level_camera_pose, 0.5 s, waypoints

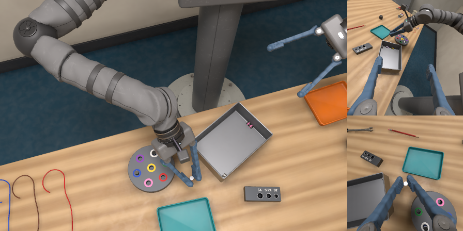R 36 852 190, 35 80 -49, -82 1 -58, 11. L 275 694 428, -79 53 -33, -51 -27 82, 124. Camera 937, -2 92 40, 100 2 0
R509713297535580451418501442011 L569674357421553467449473582124

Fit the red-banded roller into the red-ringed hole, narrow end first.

R489715301528580448412500453007 L569674357422553467448474581124
